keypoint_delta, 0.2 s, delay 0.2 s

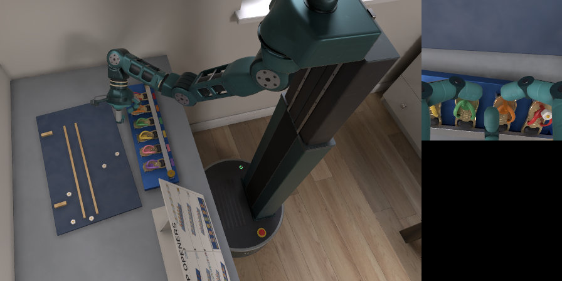R -246 1067 704, -1 100 0, 8 0 100, 26, tips 0 -21 136, 18 11 136, -18 11 136. Base. Camera 1135, 7 87 49, 100 -9 0

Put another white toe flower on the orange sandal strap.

R493507409507500504491500495i500500500m500500500 B500500500
